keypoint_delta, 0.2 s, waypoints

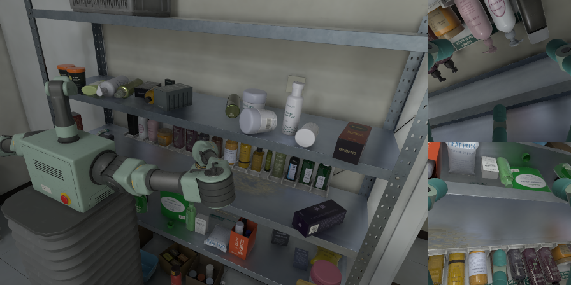R -30 669 931, -9 92 37, -72 -32 61, 118, tips 0 -67 147, 58 33 147, -58 34 147. L -600 678 1369, 50 -1 87, -86 9 49, 106, tips 0 61 147, 53 -30 146, -53 -30 146. Base. Camera 1766, 2 44 90, 100 -5 0

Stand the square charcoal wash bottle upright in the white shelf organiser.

done
